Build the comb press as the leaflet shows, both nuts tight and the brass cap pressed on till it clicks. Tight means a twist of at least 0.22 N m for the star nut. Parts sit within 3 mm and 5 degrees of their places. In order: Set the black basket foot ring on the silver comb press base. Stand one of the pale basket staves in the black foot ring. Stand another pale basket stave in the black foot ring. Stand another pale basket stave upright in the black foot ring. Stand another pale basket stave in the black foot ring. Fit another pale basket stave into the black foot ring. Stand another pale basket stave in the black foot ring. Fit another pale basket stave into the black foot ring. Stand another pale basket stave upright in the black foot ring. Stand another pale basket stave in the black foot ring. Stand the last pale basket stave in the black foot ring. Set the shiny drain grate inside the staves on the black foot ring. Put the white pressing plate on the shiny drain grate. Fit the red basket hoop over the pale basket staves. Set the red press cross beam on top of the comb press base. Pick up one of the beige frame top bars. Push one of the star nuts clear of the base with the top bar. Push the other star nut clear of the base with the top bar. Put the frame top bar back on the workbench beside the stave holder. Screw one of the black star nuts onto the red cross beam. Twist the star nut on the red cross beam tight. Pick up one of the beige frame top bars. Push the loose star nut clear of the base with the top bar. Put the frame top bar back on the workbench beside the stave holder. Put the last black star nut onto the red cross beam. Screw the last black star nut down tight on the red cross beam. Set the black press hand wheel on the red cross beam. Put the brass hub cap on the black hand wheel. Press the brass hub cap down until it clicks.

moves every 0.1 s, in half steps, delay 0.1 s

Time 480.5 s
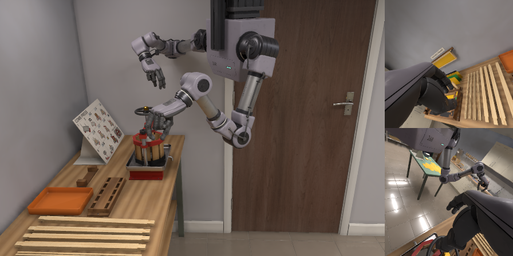C521 R458588639513599497549491413070t515504624i524589626m505589625r489540566l473538559e472557732 L471597495477595481586529542022t515472624i522434626m505435625r489460566l473463560e543619546

hold
hold
hold
hold
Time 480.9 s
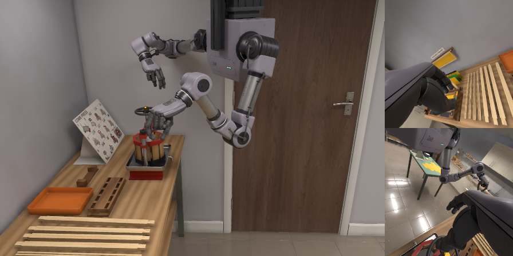C521 R458588639513599497549491413070t515504624i524589626m505589625r489540566l473538559e472557732 L471597495477595481586529542022t515472624i522434626m505435625r489460566l473463560e543619546

hold
hold
